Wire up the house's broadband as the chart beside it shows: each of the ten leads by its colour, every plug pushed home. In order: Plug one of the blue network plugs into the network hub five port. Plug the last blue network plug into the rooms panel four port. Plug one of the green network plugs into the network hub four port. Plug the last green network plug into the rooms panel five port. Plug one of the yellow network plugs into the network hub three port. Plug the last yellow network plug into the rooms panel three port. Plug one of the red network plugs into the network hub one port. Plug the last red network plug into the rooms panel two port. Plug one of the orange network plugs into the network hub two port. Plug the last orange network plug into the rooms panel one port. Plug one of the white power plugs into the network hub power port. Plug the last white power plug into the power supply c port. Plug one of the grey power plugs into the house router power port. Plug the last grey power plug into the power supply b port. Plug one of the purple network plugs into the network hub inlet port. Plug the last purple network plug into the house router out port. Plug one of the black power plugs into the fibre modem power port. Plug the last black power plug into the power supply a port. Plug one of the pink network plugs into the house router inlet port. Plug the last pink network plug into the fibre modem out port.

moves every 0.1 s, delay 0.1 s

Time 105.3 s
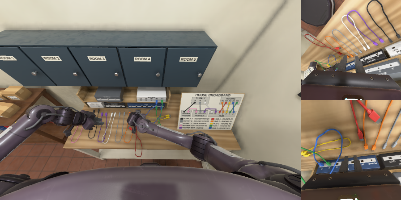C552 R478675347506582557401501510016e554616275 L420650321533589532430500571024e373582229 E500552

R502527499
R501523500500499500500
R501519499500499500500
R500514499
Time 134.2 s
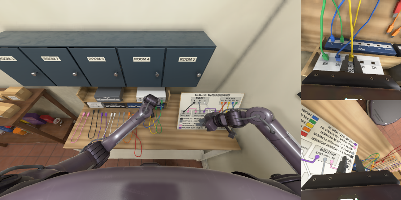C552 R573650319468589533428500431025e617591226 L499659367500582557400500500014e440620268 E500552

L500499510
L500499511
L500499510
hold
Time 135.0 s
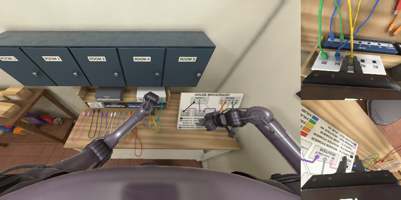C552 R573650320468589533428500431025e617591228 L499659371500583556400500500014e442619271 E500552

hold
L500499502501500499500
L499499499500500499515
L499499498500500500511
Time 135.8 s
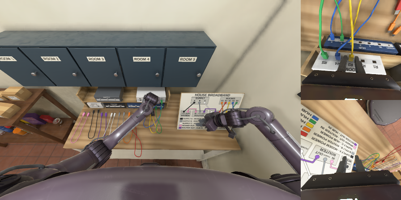C552 R573650319468589532428499431025e617591226 L499659369500583556400500499025e441619269 E500552

L499500499
hold
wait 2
L496488490
L493478481500499500503
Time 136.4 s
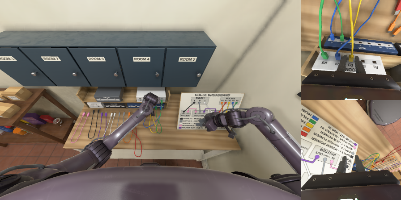C552 R573650319468589532428499431025e617591226 L499659368500583556400500500025e441619269 E500552

L486480475500497500500
L479488472500496500500
L472499469500495500500
L468509468501495500500
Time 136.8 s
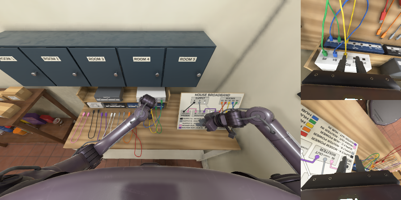C552 R573650319468589532428499431025e617591226 L492652358498583556400501495028e432620265 E500552

L467517468501495501500
L468523468500494501500
L470528470500494500500e470495480
L472531472500495500500
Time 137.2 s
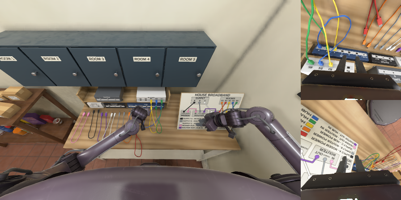C552 R573650319468589532428499431025e617591226 L479660344493582556401500487028e417620257 E500552

L476530476500496500500
L481527481500497500500
L486520487
L491513491500499500500
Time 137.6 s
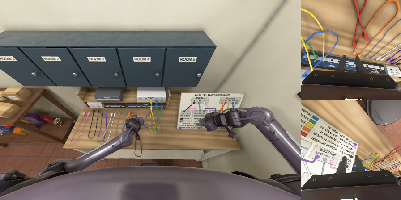C552 R574650319468589532428499431025e617591226 L469673335490582556402500482028e408618248 E500552

L495506495
hold
hold
L498511506501501500497
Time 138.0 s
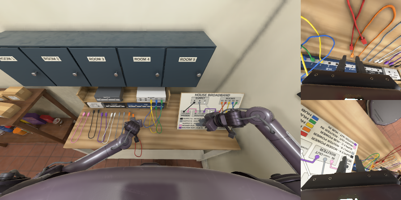C552 R574650319468589532428499431025e617591226 L468675333490582556402500481028e406618246 E500552

L497523511501503501500
L496527511500503500500
L497524508500503500500
L498520504
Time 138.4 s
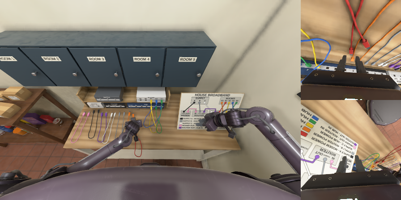C552 R574650319468589532428499431025e617591226 L466685338491582557401500484026e410620244 E500552

L499515502
L499510500
L499506499
L499503499
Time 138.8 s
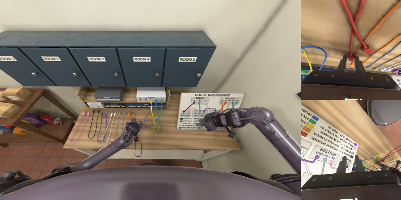C552 R574650319468589532428499431025e617591226 L466691339491582557401499486025e412621244 E500552

hold
L499502499500500500475
hold
hold
hold
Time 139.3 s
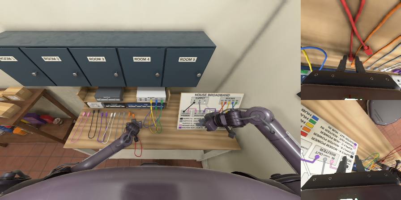C552 R574650319468589533428499431025e617591226 L466691339491581557401499485025e413621245 E500552

hold
hold
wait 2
L502489501500501499500
L505477505500502499500
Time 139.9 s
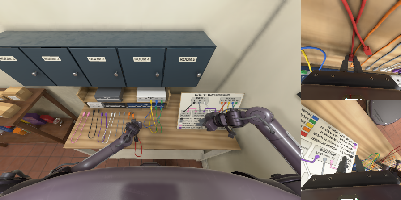C552 R574650319468589533428500431025e617591227 L466691339491581557401499485014e413621245 E500552

L508475513500503500500
L513481520501505500500
L519489527501507499500e514502518
L521494533501508499500e519503521
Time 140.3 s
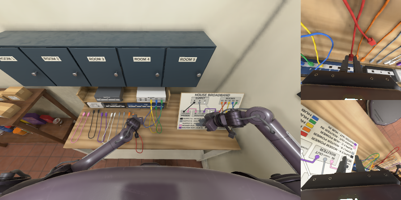C552 R574650319468589532428499431025e617591226 L470682344494581558400500490014e414621247 E500552

L518498532501507499500
L514501527501506499500
L507502521
L502503514
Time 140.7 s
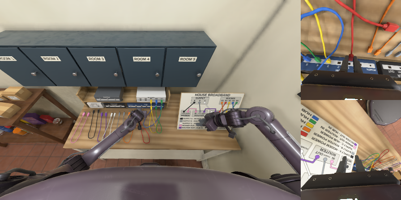C552 R574650319468589532428499431025e617591226 L478681358501581559400501501014e422622255 E500552

L500502509
L499501505
L499500502
hold
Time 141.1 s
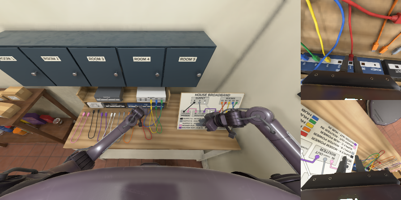C552 R573650319468589532428500431025e617591226 L479683363502581559400501501014e425622259 E500552

hold
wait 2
L499498500499500501500
L498496501499499501500
L498496503499499501500
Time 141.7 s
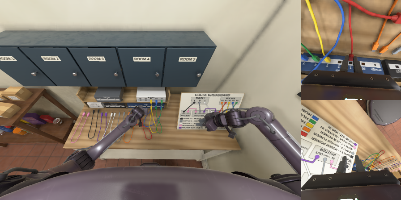C552 R573650319468589532428499431025e617591226 L479682364501581559400500501014e425622259 E500552

L498499505
L499500506
L499499506
L499498507
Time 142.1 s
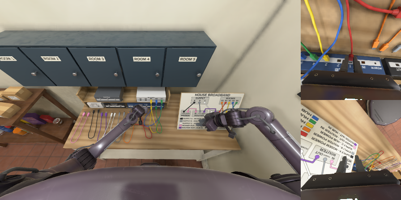C552 R573650319468589532428499431025e617591226 L479682366500581558400499501014e427621261 E500552

L499499508
L500499509
L500499510
L499499511
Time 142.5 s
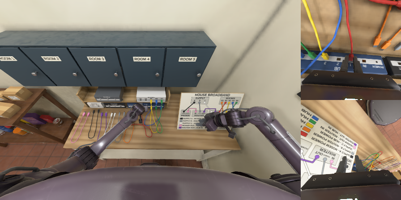C552 R573650319468589533428500431025e617591226 L479682369500582557400499501014e429621263 E500552

L499500510
L499499508
hold
L499499507
